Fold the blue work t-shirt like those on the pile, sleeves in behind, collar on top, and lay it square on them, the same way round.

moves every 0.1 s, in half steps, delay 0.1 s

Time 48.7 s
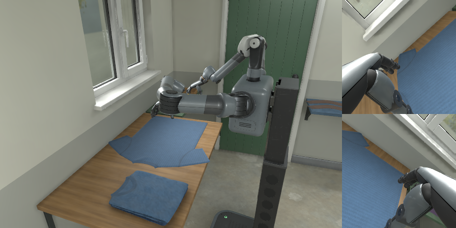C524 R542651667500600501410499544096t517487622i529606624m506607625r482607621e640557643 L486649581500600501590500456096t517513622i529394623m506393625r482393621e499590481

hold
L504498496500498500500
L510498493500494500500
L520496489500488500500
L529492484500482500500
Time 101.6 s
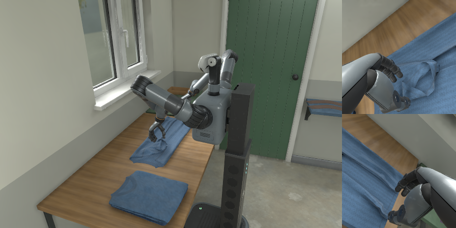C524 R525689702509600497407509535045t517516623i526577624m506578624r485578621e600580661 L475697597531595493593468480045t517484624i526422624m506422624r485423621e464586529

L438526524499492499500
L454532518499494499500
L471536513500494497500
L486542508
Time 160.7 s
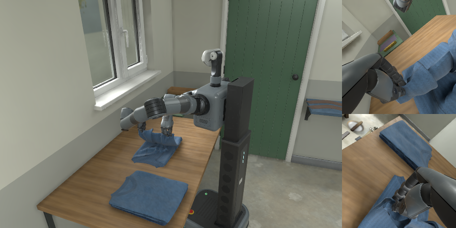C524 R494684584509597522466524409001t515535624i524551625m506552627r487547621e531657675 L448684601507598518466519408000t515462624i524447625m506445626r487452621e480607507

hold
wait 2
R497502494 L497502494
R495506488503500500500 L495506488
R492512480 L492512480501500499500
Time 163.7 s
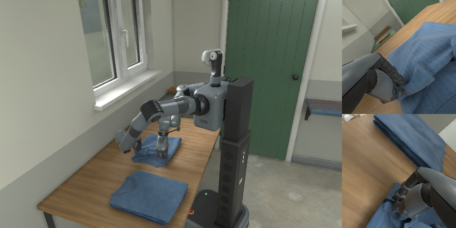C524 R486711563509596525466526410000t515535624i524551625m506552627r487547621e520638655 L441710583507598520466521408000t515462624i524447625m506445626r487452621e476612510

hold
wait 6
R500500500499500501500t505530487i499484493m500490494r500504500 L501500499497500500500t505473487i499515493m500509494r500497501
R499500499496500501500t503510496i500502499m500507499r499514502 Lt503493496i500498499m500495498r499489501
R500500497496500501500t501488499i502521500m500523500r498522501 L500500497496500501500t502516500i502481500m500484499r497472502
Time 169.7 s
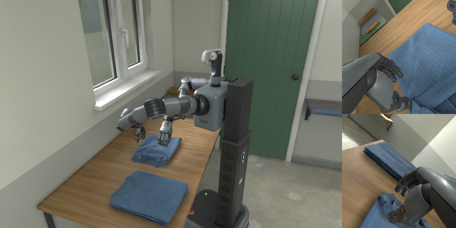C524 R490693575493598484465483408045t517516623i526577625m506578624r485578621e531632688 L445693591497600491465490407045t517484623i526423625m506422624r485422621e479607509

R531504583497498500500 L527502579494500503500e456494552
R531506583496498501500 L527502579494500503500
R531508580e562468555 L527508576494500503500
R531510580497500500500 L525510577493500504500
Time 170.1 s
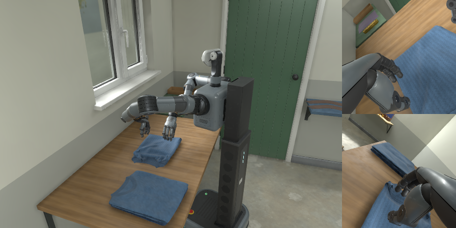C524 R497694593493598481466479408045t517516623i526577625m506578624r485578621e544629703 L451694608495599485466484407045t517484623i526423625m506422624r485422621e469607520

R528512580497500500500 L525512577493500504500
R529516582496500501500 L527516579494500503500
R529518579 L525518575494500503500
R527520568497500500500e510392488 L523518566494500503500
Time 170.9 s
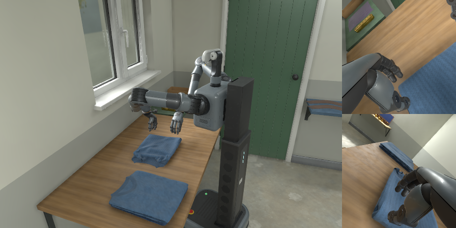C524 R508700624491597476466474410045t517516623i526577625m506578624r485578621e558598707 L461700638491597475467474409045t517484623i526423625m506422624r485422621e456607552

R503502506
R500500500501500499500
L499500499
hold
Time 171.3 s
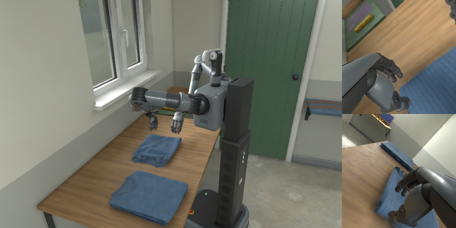C524 R509701626491597476466474410045t517516623i526577625m506578624r485578621e557595706 L461701639491597475467474409045t517484623i526423625m506422624r485422621e456607553

hold
R500504500 L501502501
R500508500499500501500 L503508503497500500500
R499516499496500501500 L501516504496500501500
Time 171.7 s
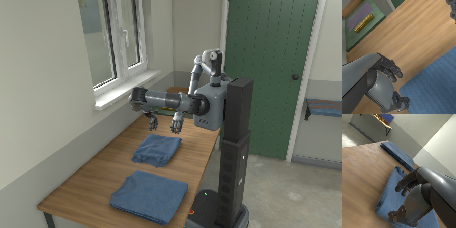C524 R508701626491597476466474409045t517516623i526577625m506578624r485578621e557596706 L461701639491597476467474409045t517484623i526423625m506422624r485422621e456607553

R497522497496500501500 L501520507496500501500
R497528497494500503500 L501526507494500503500
R499530499493500504500 L503532506494500503500
R499532499494500503500 L504532504494500503500
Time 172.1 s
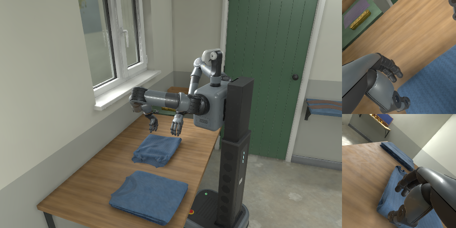C524 R508706625490596473467471410045t517516623i526577625m506578624r485578621e556602708 L461706640490595472467470410045t517484623i526423625m506422624r485422621e455609558

R499532499 L501532501
R499528499 L501528499
R500524497e492520500 L500524497
R500518500e493514498 L499516499
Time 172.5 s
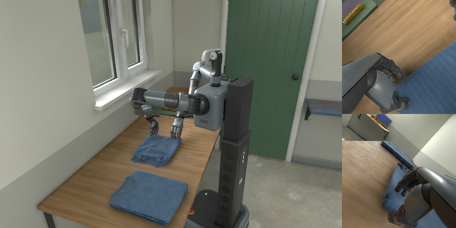C524 R508713625489595470467468411045t517516623i526577625m506578624r485578621e555610709 L462713641489595469467467411045t517484623i526423625m506422624r485422621e455611562

R500512500 L500510500
hold
R500500500499500501500 L500502500
hold
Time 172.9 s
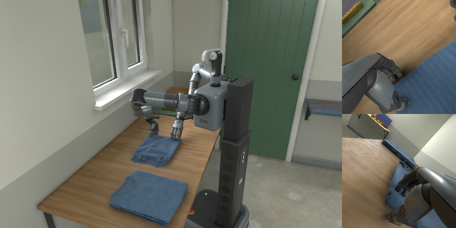C524 R508716624489595470467468411045t517516623i526577625m506578624r485578621e554612709 L462715641489595469467467411045t517484623i526423625m506422624r485422621e455613563

hold
hold
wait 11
R500502500t500503500i500496500m500497500r500497500 L501502499t500497500i500503500m500503500r500503500
R500504497t500505500i499494500m500495500r500495500 L500504497t500495500i500505500m500504500r500505500
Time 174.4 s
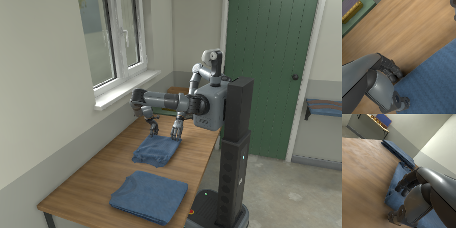C524 R507716624488595470467467411045t517516623i526577625m506577624r485578621e554612709 L462715641489595470467468411045t517484623i526423625m506422624r485422621e455613563

R499504496 L499504496m500504500
Rt500504500i499494500m500495500r500495500 L499502496t500496500i500505500m500504500r500505500
R500502497t500504500i499494500m500495500r500495500 Lt500497500i500504500m500504500r500505500
R500502497i499494500m500495500r500495500 L500500497t500497500i500504500m500504500r500505500
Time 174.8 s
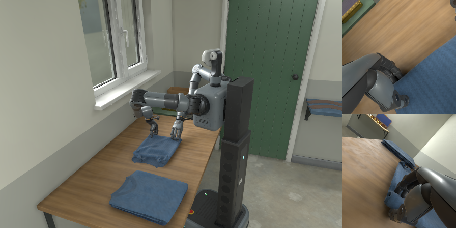C524 R507716624488595470467467411034t517521623i526571625m506572624r485572621e554614709 L461716640489595470467468411035t517479623i526428625m506427624r485428621e454613562

R500502497t500504500i499493499m500495500r500495500 L499502496t500496500i500504500m500504500r500505500
R497502497t500504500i499493499m500495500r500495500 L499502496i500504500m500504500r500505500
R497502497t500504500i499493500m500495500r500495500 L499502496t500496500i500505500m500504500r500505500
R499502496t500504500m500495500r500495500 Lt500496500i500505500m500504500r500505500
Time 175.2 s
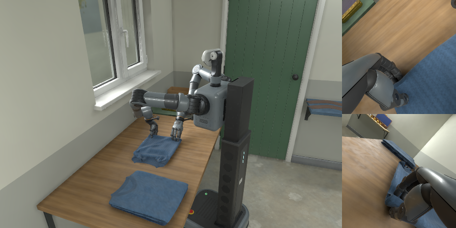C524 R507717623488595470467467411023t517525624i525563625m506565625r486566621e554615710 L461716639489595470467468411027t517476623i525433625m506432624r486434621e454613562

Rt500505500i499494500m500495500r500495500 L500502497t500496500i500505500m500504500r500505500
R500502497t500505500i499492499m500495500r500495500 L499502496t500495500i500505500m500504500r500505500
R500502497t500505500i499492499m500495500r500495500 Lt500495500i500505500m500504500r500505500
R499502499t500506500i499492499m500494500r500495500 L497502497t500495500i500505500m500504500r500505500
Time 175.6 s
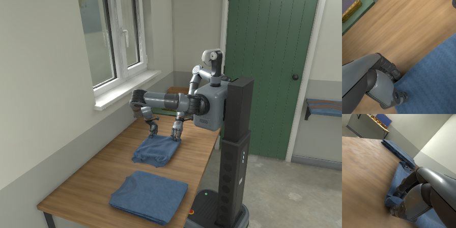C524 R507717622488594469467467411015t517528624i525559626m506561625r486560621e554616710 L461717638489595470467468411018t517472624i525438625m506437624r486440621e454613561

R499504499t500507499i499492499m500494499r500495500 L497502497t500494500i499506500m500504501r500505500
R499504496t500508499i499492498m500493499r500495500 L499502496t500494499i499506499m500505500r500505500
Rt500502499i500496499m500493499r501494500 Lt500492499i499507499m500505500r501506500
Rt501502499m500493499r501494500 Lt500497499i499508499m500506499r501506500
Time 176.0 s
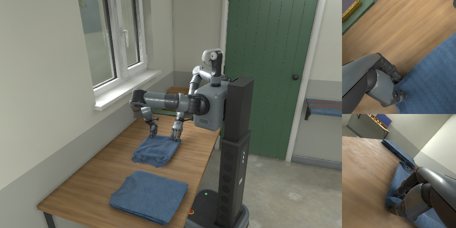C524 R507717621488594469467467411009t516530624i524554626m506556626r487555621e554617710 L461717638489595470467468411012t516470624i524442625m506441625r487446621e454614561

Rm500493499r501494499 Li500503499m500506499r501506499
Rt501505499i500496498m500497498r500495499 Lm500506499
Rt502517496i499490496m500495497 Li500500499m500506500
Rt503529490i499483493m500492495 Lm500506499
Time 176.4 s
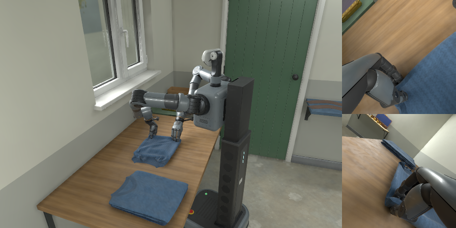C524 R506717621488594469467467411008t516529624i524554625m506553626r487550621e554618710 L461717638489595470467467411011t516472624i524444625m506446625r487451621e454614561

Rt505536485i498480491m500490494 Lm500507499r500501500
Rm500489494 Lt502483496i499508497m500504497
Ri498480490 Lt503471490i499515494m500507495
Rr500494497 Lt505462484i498519491m500510493
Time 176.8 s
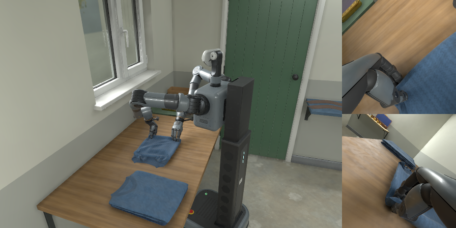C524 R506717621488594469468467411004t515532624i524552625m506553625r487550622e554618710 L461717638489595469467467411007t517470624i524445624m506448626r487452621e454614561

Rt505534485i498479490m500488494 Lt504465485m500511494
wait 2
Li498518492m500512494
Rt506535485 Lt505466485
hold
Li498519492
Ri498478490 Lm500513494
hold
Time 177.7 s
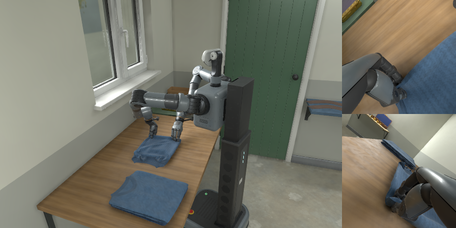C524 R506717621488594469468467411004t515532624i524552625m506553625r487549621e554618710 L461717638489595469467467411005t516468624i524446625m506447625r487451622e454613561

Lt505465485i498519491
Lm500513493
Rm500488494
Li498520491
hold
hold
Lt505464484m500514493
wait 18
R501498501 L500496500
R500492500501500499500 L499490499
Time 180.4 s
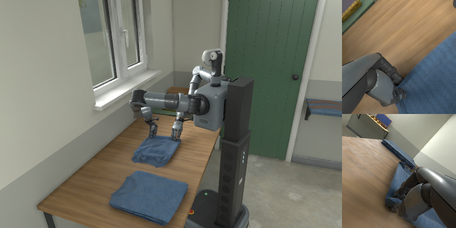C524 R506717621488594469468467411004t515532624i524551625m506553625r487549621e554618710 L461717638489595470468467411005t516468624i524447625m506447626r487451622e454613561

R500484500503500497500 L497480497
R499474499m500488494 L497472497501500499500
R499462496501500499500 L497464497504500499500
R499456493504500499500 L499458496504500499500
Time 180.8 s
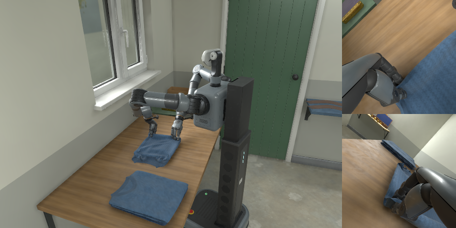C524 R506713621489595471467469411004t515532624i524551625m506552625r487549621e555614710 L460713637489595470467468411004t516468624i524447625m506447626r487451622e455612558

R498456491m500488494e539514521 L499456493
R498458491504500499500e537522523 L498456491503500497500
R498456491504500499500t506536485 L498456491504500499500
R495456488504500499500 L495456488504500499500
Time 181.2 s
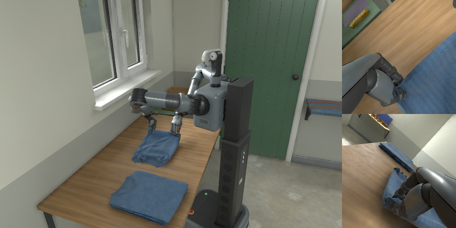C524 R506704620490596473467472410003t515532624i524551625m506552625r487549621e561614713 L460703636490596473467471410004t516468624i524447625m506447626r487451622e456608552

R494458484504500499500 L493458487506500497500
R495458483504500499500t506536484 L494460484
R495458483506500497500i498478490m500487494 L495460483503500497500
R495458483 L494460484504500499500
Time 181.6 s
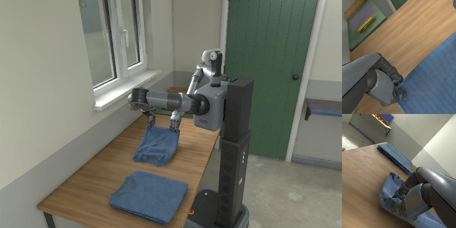C524 R505694617491597477467475409003t515532624i524551625m506552626r487548621e562610713 L459694633491597476467475409004t516468624i524447625m506447626r487451622e458605545

R495464483503500497500t506537484 L494464484504500499500
R495472486504502499500m500487493 L495470486503500497500
R495480488t506538484 L495480488
R497486494 L497488494501500499500
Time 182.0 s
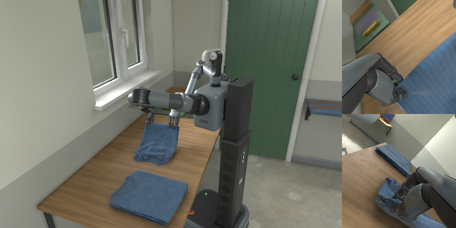C524 R503687613492598480466479408003t515531624i524550625m506552626r487548621e560605711 L458686629492598480466478408004t516468624i524447625m506447626r487451622e461603538

R499494499 L499494499
hold
hold
hold
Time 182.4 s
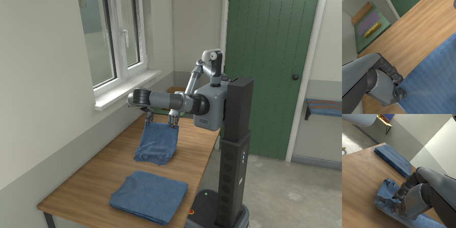C524 R503685612492598480466479408003t515531624i524550625m506552626r487548621e560605710 L457685629493598480466479408004t516468624i524447625m506447626r487451622e461603536

hold
R501498499501500499500
hold
R500500500
hold
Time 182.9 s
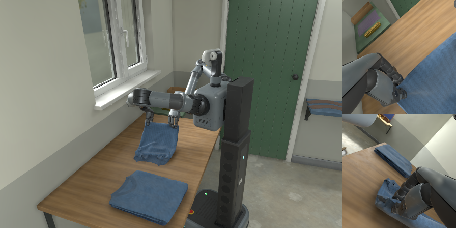C524 R503685612493598481466480408003t515531624i524550625m506552626r487548621e559604710 L457685629493598480466479408004t516468624i524447625m506447626r487451622e461603536

hold
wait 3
R500494497 L500494497
R500488494 L499488493501500501500
R498480489503500500500 L496480490503500500500
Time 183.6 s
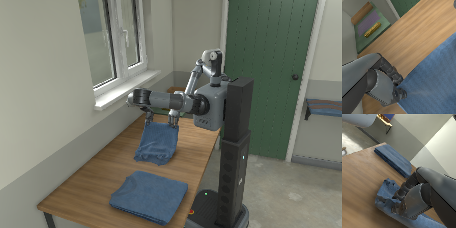C524 R503684612493598481466480408003t515531624i524550625m506552626r487548621e559604710 L457684628493598480466479408004t516468624i524447625m506447626r487451622e462603536

R495472486504500499500 L495472486504500499500
R492466483506500497500 L494464481506500497500
R492460480506500497500 L492460480506500497500
R492458477506500497500 L491458478504500499500
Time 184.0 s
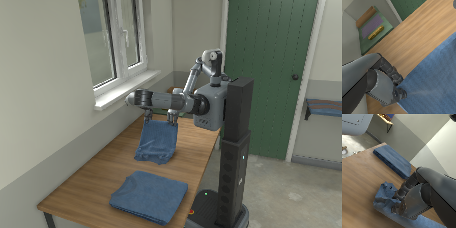C524 R502678609494599484465483408003t515531625i524550625m506552626r487548621e558600708 L456677625494599484466483408004t516468624i524447625m506447626r487451622e464602530

R492456477506500497500 L491458478504500499500
R491456478504500499500e489472480 L492456480506500497500
R492458477504500499500 L492458477506500497500
R492458477507500499500 L492458477506500497500
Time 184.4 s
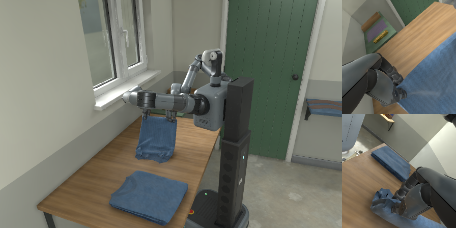C524 R500668604496599488465487407003t515531625i524550625m506551626r487548621e555594704 L454668620495599488466487407004t516468624i524447625m506447626r487451622e469602523

R491458478507500499500 L491458478506500497500
R494464481504500499500t506539483 L492464483
R495470486503500497500m500487493 L495472486501500499500
R496478490 L496478490501500499500
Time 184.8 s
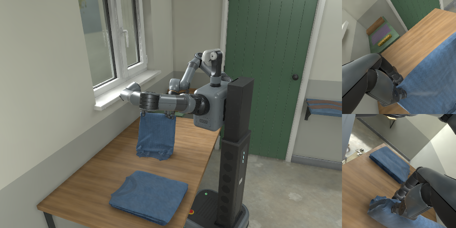C524 R498660599497600492465492407003t515531625i524550625m506551626r487548621e552590700 L453660616497600492465491407004t516468624i524447625m506447626r487451622e473601518

R497486494503500500500 L497484494501500499500
hold
R501498499500500500500 L499498499
R500498500
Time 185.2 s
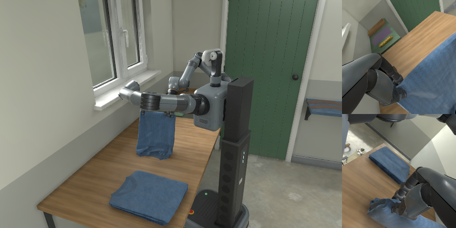C524 R498657598498600494465493406003t515531625i524550625m506551626r487548621e551589698 L452657614498600493465492407004t516468624i524447625m506447626r487451622e474601516

hold
hold
hold
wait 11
R501496499e500490497 L501494501e503492500
